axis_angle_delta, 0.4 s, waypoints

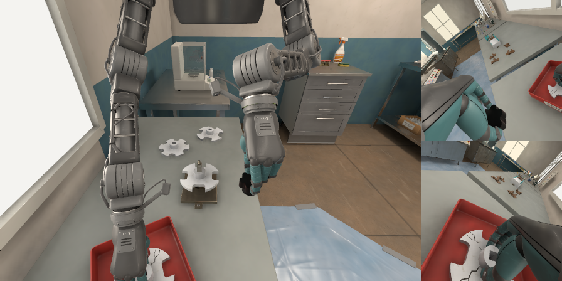R 649 -304 909, 0 0 -100, 100 -3 0, 36, tips 14 21 124, 24 71 126, 5 71 125, -10 43 55. L 611 -61 1120, 0 -1 -100, -99 11 0, 19, tips 13 -22 124, 15 -68 125, 7 -45 62, -10 -43 56. Base. Camera 873 -196 1407, -82 16 -55, 19 98 0

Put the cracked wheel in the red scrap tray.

right position: -1.0 0.3 3.6; rotation: -0.13 0.33 -0.93 0.5; gripper: 6.1; thumb: 0.1 -1.1 0.0; index: -0.1 1.2 0.0; middle: 0.0 1.2 0.0; ring: 0.0 -0.2 0.6
left position: 0.0 0.0 0.0; gripper: 0.5; thumb: 0.1 -2.1 -0.5; index: 0.4 2.0 -0.6; middle: 0.0 0.0 0.0; ring: 0.0 0.1 0.0
base: 0.0 0.0 0.0
